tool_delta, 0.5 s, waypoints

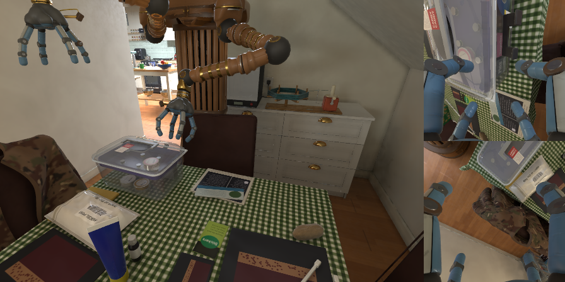R -584 50 851, 3 100 -7, -50 -4 -87, 195, tips 0 -110 179, 109 0 179, 0 109 179, -109 0 179. L -179 388 894, -20 85 -48, -42 37 83, 110, tips 0 65 179, 64 0 179, 0 -65 179, -65 0 179. Camera 572, -1 42 91, 100 1 0

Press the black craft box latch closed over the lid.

R500500500500500500500 L501510488494493500499t500499501i500500500m500499500r500500500
